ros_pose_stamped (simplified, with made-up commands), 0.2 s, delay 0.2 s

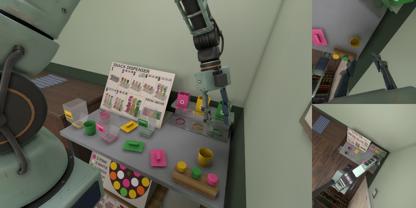R 465 -280 209, -13 -36 -93, 71 -69 17, 58. Base. Camera -32 -270 506, 80 37 -48, 45 -89 5
pose: {position: {x: 0.4650, y: -0.2801, z: 0.2089}, orientation: {x: 0.909, y: 0.368, z: -0.129, w: 0.144}}
gripper: {position: 0.0583}
base: {forward: 0.0000, left: 0.0000, turn_left: 0.000}

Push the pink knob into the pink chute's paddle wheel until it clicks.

pose: {position: {x: 0.3702, y: -0.2770, z: 0.1594}, orientation: {x: 0.784, y: 0.525, z: -0.263, w: 0.203}}
